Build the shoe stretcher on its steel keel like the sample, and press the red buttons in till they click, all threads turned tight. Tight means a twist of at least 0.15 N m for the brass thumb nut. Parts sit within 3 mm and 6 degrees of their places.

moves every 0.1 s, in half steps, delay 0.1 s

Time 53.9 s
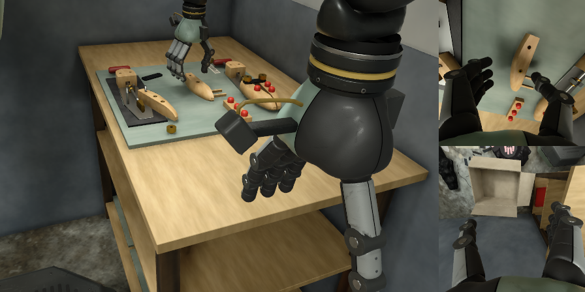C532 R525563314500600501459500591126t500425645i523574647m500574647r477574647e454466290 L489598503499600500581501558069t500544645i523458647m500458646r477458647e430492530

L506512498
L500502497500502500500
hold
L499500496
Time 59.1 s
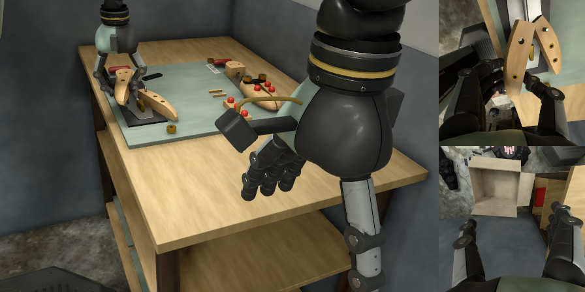C532 R525563314500600501459500591126t500425645i523574647m500574647r477574647e455466290 L448593460500600500599500511028t500524644i523479647m500479646r477481646e438486520

hold
hold
hold
hold
L497508497501496504500
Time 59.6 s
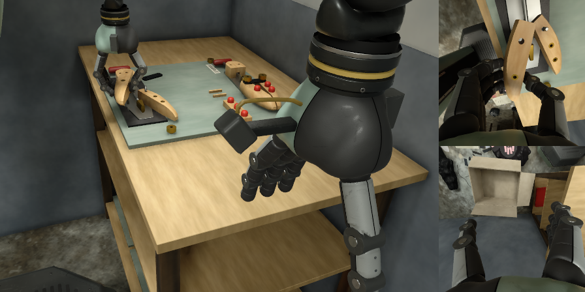C532 R525563314500600501459499591126t500425645i523574647m500574647r477574647e455466290 L448593460500600500600500510028t500524644i523479647m500479646r477481646e437486520

L497514497499492508500
L497514497
L499510496500498503500
L499508496
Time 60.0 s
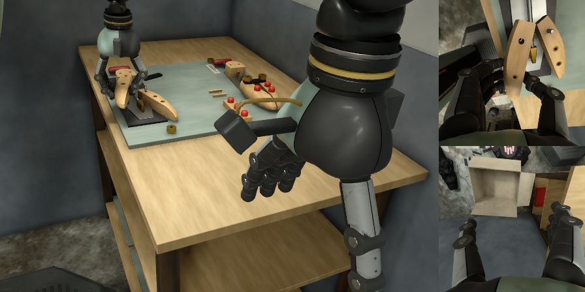C532 R525563314500600501459499591126t500425645i523574647m500574647r477574647e455466290 L448596460496600499599504513028t500524644i523479647m500479646r477481646e438488520

L497510497
L497508497
hold
L499500496
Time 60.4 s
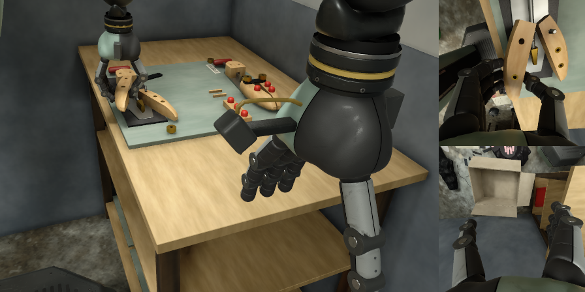C532 R525563314500600501459499591126t500425645i523574647m500574647r477574647e454466290 L448597460496600499599504513028t500524644i523479646m500479646r477481646e438490520

hold
L499500496
L499508496t500467484m500521492r500519492
L499516496499500498500
L499516496
L499512496
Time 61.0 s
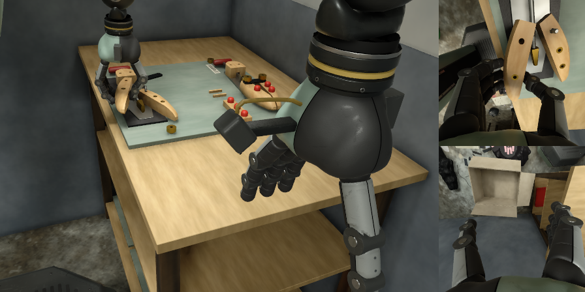C532 R525563314500600501459499591126t500425645i523574647m500574647r477574647e455466290 L448599460496600498599504513028t500524644i523479646m500479646r477481646e439491520

L499508496
hold
hold
L497510497
